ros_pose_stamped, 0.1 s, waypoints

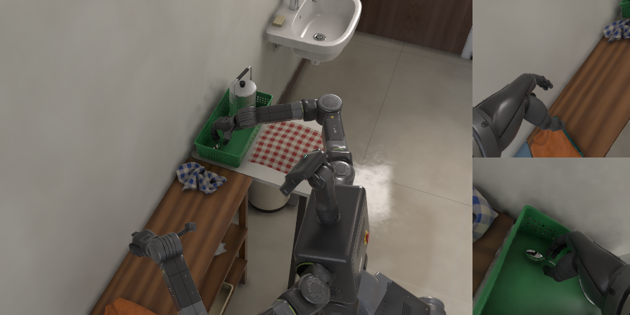R 567 -433 27, 8 -3 -100, 95 -32 8, 21, tips 15 28 125, 24 64 125, 7 64 125, -9 40 66, -21 39 59. L 555 236 219, 8 -4 -100, -87 49 -9, 83, tips 15 1 125, 23 -95 126, 7 -99 125, -10 -40 66, -22 -39 60. Base. Camera 34 998 1656, 21 -63 -75, -95 -31 -1
right_pose: {position: {x: 0.5666, y: -0.4330, z: 0.0274}, orientation: {x: 0.811, y: 0.584, z: 0.024, w: 0.033}}
right_gripper: {position: 0.0211}
right_thumb: {thumb_x: 0.0151, thumb_y: 0.0279, thumb_z: 0.1246}
right_index: {index_x: 0.0240, index_y: 0.0639, index_z: 0.1254}
right_middle: {middle_x: 0.0066, middle_y: 0.0641, middle_z: 0.1250}
right_ring: {ring_x: -0.0095, ring_y: 0.0403, ring_z: 0.0661}
right_little: {little_x: -0.0210, little_y: 0.0390, little_z: 0.0594}
left_pose: {position: {x: 0.5547, y: 0.2362, z: 0.2195}, orientation: {x: -0.504, y: 0.863, z: -0.037, w: 0.023}}
left_gripper: {position: 0.0832}
left_thumb: {thumb_x: 0.0150, thumb_y: 0.0009, thumb_z: 0.1248}
left_index: {index_x: 0.0233, index_y: -0.0952, index_z: 0.1256}
left_middle: {middle_x: 0.0066, middle_y: -0.0994, middle_z: 0.1254}
left_ring: {ring_x: -0.0099, ring_y: -0.0399, ring_z: 0.0663}
left_little: {little_x: -0.0216, little_y: -0.0389, little_z: 0.0598}
base: {forward: 0.0000, left: 0.0000, turn_left: 0.000}

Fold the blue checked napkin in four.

right_pose: {position: {x: 0.5670, y: -0.4335, z: 0.0928}, orientation: {x: 0.811, y: 0.584, z: 0.025, w: 0.034}}
right_gripper: {position: 0.0201}
right_thumb: {thumb_x: 0.0151, thumb_y: 0.0289, thumb_z: 0.1246}
right_index: {index_x: 0.0239, index_y: 0.0646, index_z: 0.1254}
right_middle: {middle_x: 0.0066, middle_y: 0.0642, middle_z: 0.1250}
right_ring: {ring_x: -0.0095, ring_y: 0.0404, ring_z: 0.0654}
right_little: {little_x: -0.0207, little_y: 0.0389, little_z: 0.0594}
left_pose: {position: {x: 0.5716, y: 0.1551, z: 0.2006}, orientation: {x: -0.501, y: 0.864, z: -0.038, w: 0.022}}
left_gripper: {position: 0.0480}
left_thumb: {thumb_x: 0.0150, thumb_y: -0.0186, thumb_z: 0.1246}
left_index: {index_x: 0.0232, index_y: -0.0774, index_z: 0.1256}
left_middle: {middle_x: 0.0065, middle_y: -0.0799, middle_z: 0.1254}
left_ring: {ring_x: -0.0099, ring_y: -0.0402, ring_z: 0.0661}
left_little: {little_x: -0.0214, little_y: -0.0389, little_z: 0.0603}
base: {forward: -0.0002, left: 0.0002, turn_left: 0.000}
